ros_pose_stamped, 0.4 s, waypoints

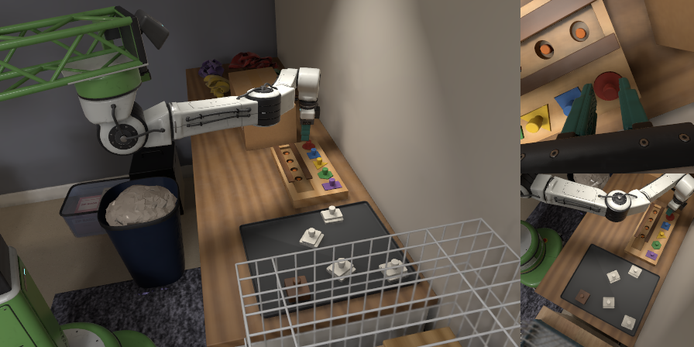R 979 172 92, -3 10 -99, 55 83 7, 30. Base. Camera 213 -928 852, 38 73 -57, 86 -50 -7
pose: {position: {x: 0.9793, y: 0.1719, z: 0.0921}, orientation: {x: -0.285, y: -0.957, z: -0.043, w: 0.028}}
gripper: {position: 0.0303}
base: {forward: 0.0000, left: 0.0000, turn_left: 0.000}

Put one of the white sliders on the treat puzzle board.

pose: {position: {x: 0.9582, y: 0.1787, z: 0.0934}, orientation: {x: -0.457, y: -0.874, z: -0.135, w: 0.095}}
